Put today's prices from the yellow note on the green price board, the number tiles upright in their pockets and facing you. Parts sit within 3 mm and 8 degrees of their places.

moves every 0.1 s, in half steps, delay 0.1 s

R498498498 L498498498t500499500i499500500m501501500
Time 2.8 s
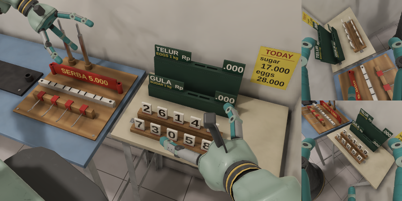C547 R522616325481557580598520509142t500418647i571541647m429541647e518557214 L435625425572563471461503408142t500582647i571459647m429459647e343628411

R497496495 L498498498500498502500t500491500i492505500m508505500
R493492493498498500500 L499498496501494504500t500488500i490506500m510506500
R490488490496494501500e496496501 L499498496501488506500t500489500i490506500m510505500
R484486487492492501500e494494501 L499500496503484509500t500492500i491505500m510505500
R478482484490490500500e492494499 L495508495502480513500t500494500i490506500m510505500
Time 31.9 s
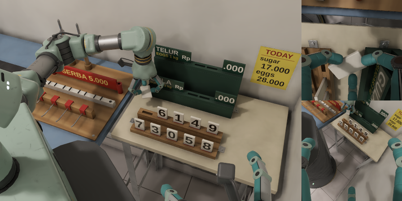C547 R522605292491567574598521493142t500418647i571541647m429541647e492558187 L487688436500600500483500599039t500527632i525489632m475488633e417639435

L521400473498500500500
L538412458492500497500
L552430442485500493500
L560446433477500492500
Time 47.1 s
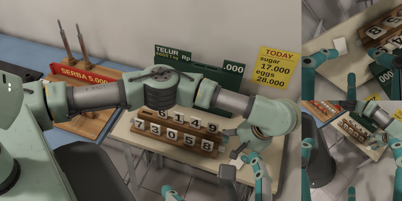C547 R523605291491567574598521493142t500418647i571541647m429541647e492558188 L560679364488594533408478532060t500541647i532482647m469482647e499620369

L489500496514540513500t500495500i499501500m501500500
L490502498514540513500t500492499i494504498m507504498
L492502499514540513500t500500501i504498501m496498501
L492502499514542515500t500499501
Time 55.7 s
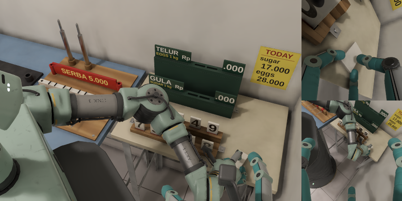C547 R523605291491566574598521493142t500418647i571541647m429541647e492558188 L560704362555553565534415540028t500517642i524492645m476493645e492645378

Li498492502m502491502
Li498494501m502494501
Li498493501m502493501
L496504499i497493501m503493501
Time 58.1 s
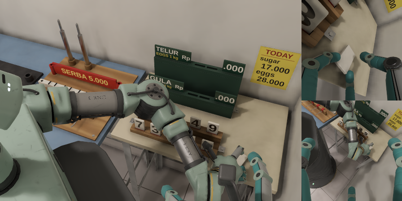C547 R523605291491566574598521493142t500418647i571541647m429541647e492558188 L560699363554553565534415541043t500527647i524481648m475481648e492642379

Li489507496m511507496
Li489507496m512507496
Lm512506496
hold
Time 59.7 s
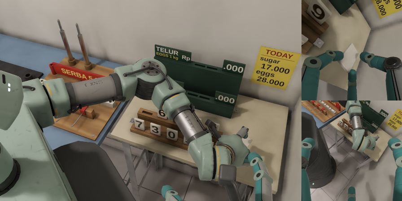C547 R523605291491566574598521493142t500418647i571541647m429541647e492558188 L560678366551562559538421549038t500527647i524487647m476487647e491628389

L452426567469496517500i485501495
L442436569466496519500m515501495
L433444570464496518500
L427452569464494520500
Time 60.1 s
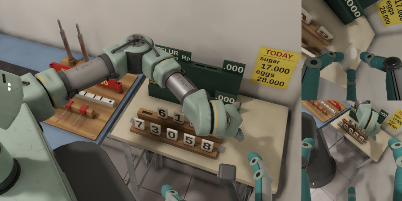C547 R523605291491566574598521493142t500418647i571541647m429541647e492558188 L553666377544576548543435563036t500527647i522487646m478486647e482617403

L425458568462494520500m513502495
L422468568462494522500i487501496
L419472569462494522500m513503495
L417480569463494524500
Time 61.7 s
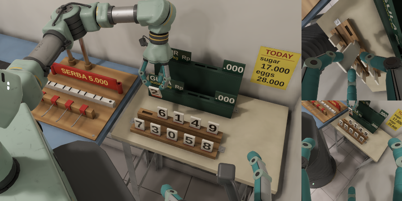C547 R523605292491567574598521493142t500418647i571541647m429541647e492558187 L496664418492597476541525587036t500527647i522486647m478488646e431614436

L468558507490498509500i489503496m511500496
L484550499
L492536499
L498520498m510500496
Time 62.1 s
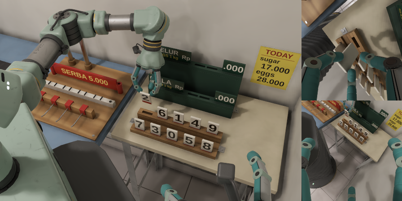C547 R522605292491567574598521493142t500418647i571541647m429541647e492558187 L489674420486594469538534586036t500527647i523487647m478487646e427619436

hold
L498500498500500500500
hold
hold
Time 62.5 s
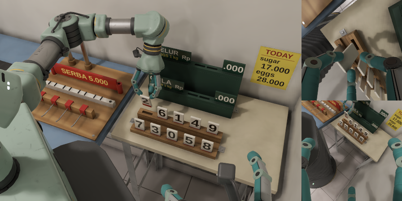C547 R523605292491567574598521493142t500418647i571541647m429541647e492558187 L489677420486594469538534586036t500527647i523487647m478486646e427621436

Lm509501497
Li489502495
hold
L500498498m509502497
Li490501496
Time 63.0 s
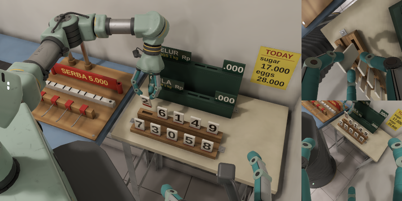C547 R523605292491567574598521493142t500418647i571541647m429541647e492558187 L489677420486594469538534586036t500527647i522488646m477486646e427621436

hold
Li491500497
hold
Li491500498
Lm511502497
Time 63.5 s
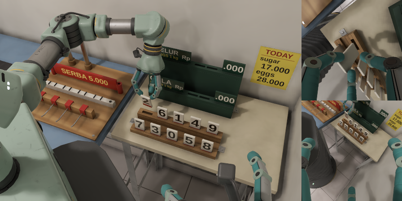C547 R523605292491567574598521493142t500418647i571541647m429541647e492558187 L490677420486594469538534586036t500527647i522488645m477486646e427621436

L497502495500498500500i492499498
L495508491500494500500m510502497
L492516488500490500500m510502497
L492520486500488500500
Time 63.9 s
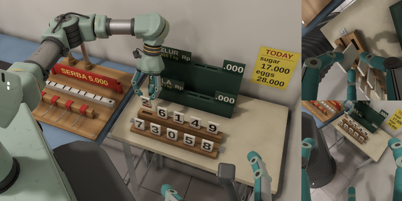C547 R523605292491567574598521493142t500418647i571541647m429541647e492558187 L489678420486594469537534586036t500527647i522487646m478487646e427622436

L492520486500490500500i492501498
L495516491
L497512495
L498510498m508502498
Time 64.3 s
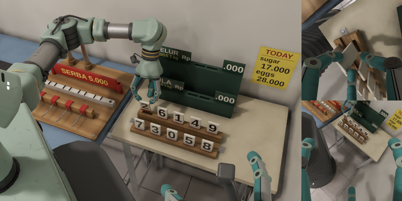C547 R522605292491567574598521493142t500418647i571541647m429541647e492558187 L488681418488594468532534588036t500527647i523486647m478487646e425624436

Li491502497
Lm508501498
hold
Lm507500497
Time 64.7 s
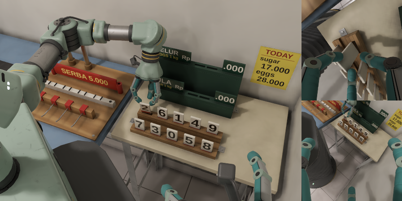C547 R523605292491567574598521493142t500418647i571541647m429541647e492558187 L488683418488594468532534589036t500527647i523486647m478488647e425625436

hold
Li491502497
Li492503497m507500498
hold
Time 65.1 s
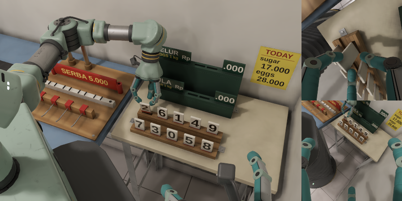C547 R523605292491567574598521493142t500418647i571541647m429541647e492558187 L488683418488594468532534589036t500527647i523486647m478488646e425625436

L502498498500508500500m507500498
L504498499500514500500
L504500499500514500500m506500498
L502504498
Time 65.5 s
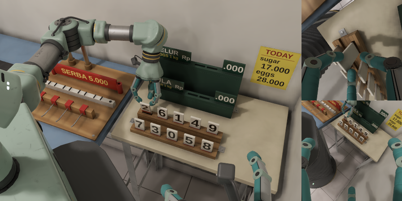C547 R522605292491567574598521493142t500418647i571541647m429541647e492558187 L489683417487594469535534587036t500527647i523487646m478487647e426625436

L498506500
L498508500
L498508502
L498508502i493501498
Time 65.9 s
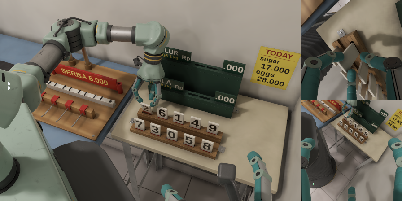C547 R523605292491567574598521493142t500418647i571541647m429541647e492558187 L489684418486594469538534586036t500527647i522488646m477487647e427626436

L500506500
Li493500498
hold
Li494500498
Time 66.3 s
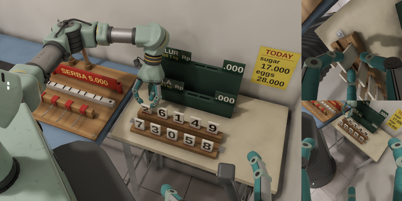C547 R523605292491567574598521493142t500418647i571541647m429541647e492558187 L489686418486594469538534586036t500527647i522487646m477487647e427626436

hold
hold
L498498500m506501498
L499500504
L501504506
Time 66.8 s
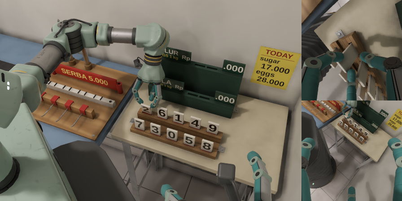C547 R523605292491567574598521493142t500418647i571541647m429541647e492558187 L489686418486594469538534586036t500527647i522487646m477486647e427626436

L503504509i495500498
L502504511
L502502511
L500502510
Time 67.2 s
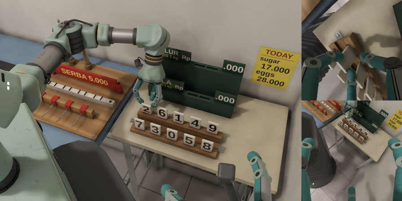C547 R523605292491567574598521493142t500418647i571541647m429541647e492558187 L490687419486594469538534586036t500527647i522486646m477487647e428627436

L500500510i495501499
Lm505501498
L499498504i502500501m498500501
Li504500502m495500502
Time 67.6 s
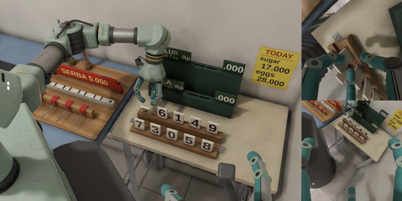C547 R523605292491567574598521493142t500418647i571541647m429541647e492558187 L490687421486594469538534586031t500527647i518487645m482487645e428627435

Li505500501m495499502
hold
hold
L500486500t500506500i505497500m494497500
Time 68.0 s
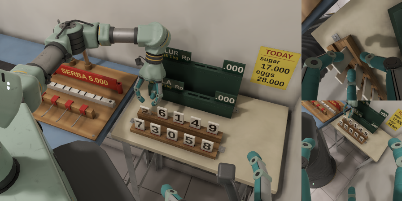C547 R523605292491567574598521493142t500418647i571541647m429541647e492558187 L491687421486594469538534586036t500527647i522487646m478487647e428627435

L500470502m495497500
L503440507
L505418509500500498500t500501500
L508426503502494488500
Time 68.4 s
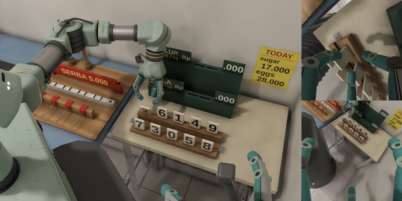C547 R523605292491567574598521493142t500418647i571541647m429541647e492558187 L491683422486594469538534586046t500532647i527485646m473484647e429625436

L509450495504486478500
L508476491503476470500
L505488493503472468500
L503494496503466470500
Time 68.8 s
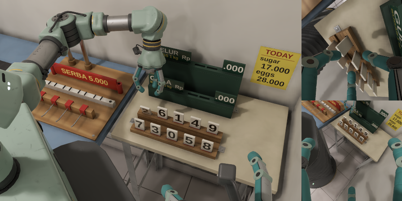C547 R523605291491567574598521493142t500418647i571541647m429541647e492558187 L493674422497595470535529589047t500532647i527484647m473484647e424621437

L502496498503464472500
L502498498500462474500
L500498498498460475500
L498498498496458477500
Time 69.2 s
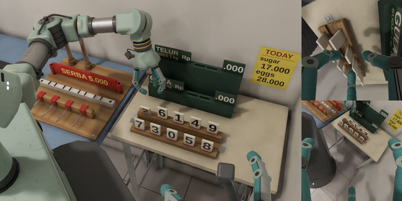C547 R522605292491567574598521493142t500418647i571541647m429541647e492558187 L494673422519594473521523595047t500532647i527484647m473484647e413624437

L496498499493458479500
L496496497492458478500
L494496497489460480500
L493494495487460482500
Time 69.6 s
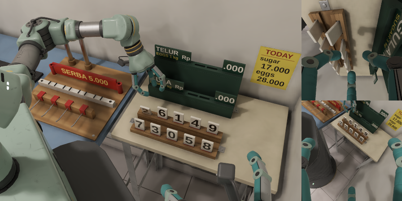C547 R522605292491567574598521493142t500418647i571541647m429541647e492558187 L495673422538590478500524597047t500532647i527484647m473484647e402625437

L491494492483460483500
L491492492480460484500
L491492492478460486500
L491492492476460488500
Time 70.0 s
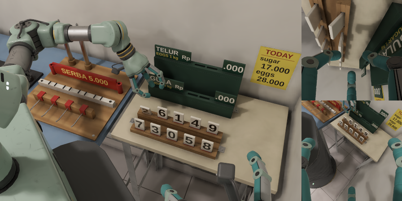C547 R522605292491567574598521493142t500418647i571541647m429541647e492558188 L494673421552583480480534592047t500532647i527484647m473484647e393626436

L490492490475462490500
L490492490473462491500
L488490490473464491500
L488490490471464493500
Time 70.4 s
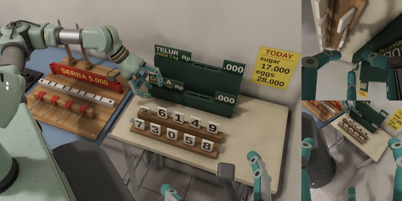C547 R522605292491567574598521493142t500418647i571541647m429541647e492558188 L493671420561577482462548579047t500532647i527484647m473484647e387625434

L488490490471464493500
L490492490468464495500
L490494490468466497500
L490494490466466498500
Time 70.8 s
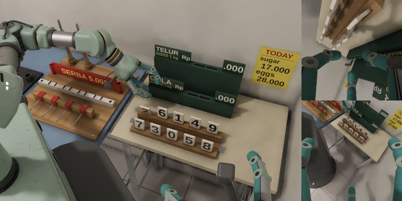C547 R522605292491567574598521493142t500418647i571541647m429541647e492558188 L491670418568571483449562559047t500532647i527484647m473484647e381624433

L489494492465468500500
L489494494465468500500
L489496494465468500500
L489498494465468502500
